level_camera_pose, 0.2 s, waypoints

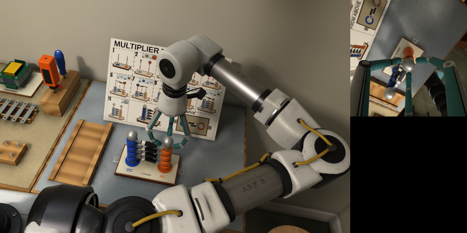R 42 713 552, 0 100 0, -14 0 -99, 40, tips 0 -26 199, 23 13 200, -23 13 199. Base. Camera 870, 6 74 67, 100 -9 0
R510678388500600500486500401040t500500500i500500500m500500500 B500500500

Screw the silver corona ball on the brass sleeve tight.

R511678388499600500487500401031t500507500i496497500m504498500
